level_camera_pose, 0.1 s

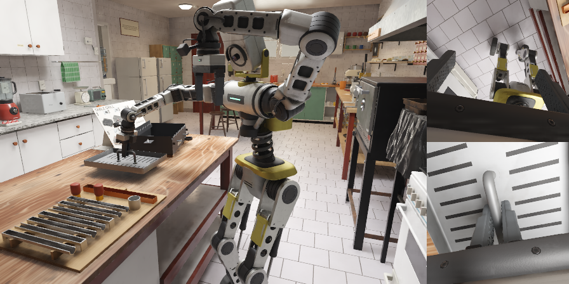R -448 444 1372, -19 98 7, 34 -1 94, 12. L -14 99 820, 0 100 0, -48 0 88, 110. Base. Camera 527, 0 27 96, 100 1 0
R388611593481598507534499594012 L496525455500600500452500588110 B500500500

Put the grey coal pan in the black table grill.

R388594593480598507534500594000 L497525455500600500452500588110
